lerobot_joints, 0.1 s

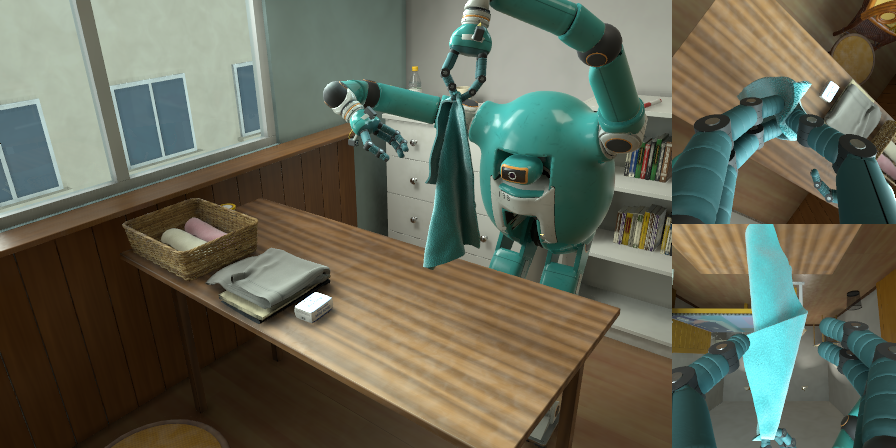R joints 108 86 -73 88 153 -73 -158, 510 -194 1148, 1 81 -58, -100 -2 -4, 60, tips 0 -39 145, 12 38 147, -12 38 147. L joints 157 35 -95 50 -63 99 -6, 541 12 1321, 38 0 -93, 54 -81 22, 0, tips 0 9 145, 12 -8 147, -12 -7 147. Torso joints 435. Base. Camera 1623 623 1557, -67 -62 -40, -66 75 -6
{"right_j1.pos": 108.1, "right_j2.pos": 86.2, "right_j3.pos": -73.3, "right_j4.pos": 88.4, "right_j5.pos": 152.5, "right_j6.pos": -72.8, "right_j7.pos": -157.8, "right_grip.pos": 47, "right_thumb_x.pos": 0.0, "right_thumb_y.pos": -38.7, "right_thumb_z.pos": 145.4, "right_index_x.pos": 11.5, "right_index_y.pos": 38.0, "right_index_z.pos": 146.7, "right_middle_x.pos": -11.5, "right_middle_y.pos": 37.8, "right_middle_z.pos": 146.5, "left_j1.pos": 156.9, "left_j2.pos": 34.6, "left_j3.pos": -94.8, "left_j4.pos": 49.8, "left_j5.pos": -62.9, "left_j6.pos": 99.2, "left_j7.pos": -6.3, "left_grip.pos": 0, "left_thumb_x.pos": 0.0, "left_thumb_y.pos": 9.0, "left_thumb_z.pos": 145.3, "left_index_x.pos": 11.5, "left_index_y.pos": -7.9, "left_index_z.pos": 146.8, "left_middle_x.pos": -11.5, "left_middle_y.pos": -7.1, "left_middle_z.pos": 146.6, "t1.pos": 435.1, "forward.pos": 0.0, "left.pos": 0.0, "turn_left.pos": 0.0}

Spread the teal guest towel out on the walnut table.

{"right_j1.pos": 104.8, "right_j2.pos": 86.5, "right_j3.pos": -68.7, "right_j4.pos": 89.0, "right_j5.pos": 154.1, "right_j6.pos": -73.0, "right_j7.pos": -156.8, "right_grip.pos": 48, "right_thumb_x.pos": 0.0, "right_thumb_y.pos": -39.0, "right_thumb_z.pos": 145.4, "right_index_x.pos": 11.5, "right_index_y.pos": 38.8, "right_index_z.pos": 146.7, "right_middle_x.pos": -11.5, "right_middle_y.pos": 38.0, "right_middle_z.pos": 146.5, "left_j1.pos": 156.4, "left_j2.pos": 34.7, "left_j3.pos": -93.8, "left_j4.pos": 49.7, "left_j5.pos": -63.6, "left_j6.pos": 99.4, "left_j7.pos": -14.9, "left_grip.pos": 0, "left_thumb_x.pos": 0.0, "left_thumb_y.pos": -4.4, "left_thumb_z.pos": 139.6, "left_index_x.pos": 11.5, "left_index_y.pos": 2.7, "left_index_z.pos": 142.5, "left_middle_x.pos": -11.5, "left_middle_y.pos": 2.7, "left_middle_z.pos": 142.3, "t1.pos": 435.2, "forward.pos": 0.0, "left.pos": 0.1, "turn_left.pos": 0.0}
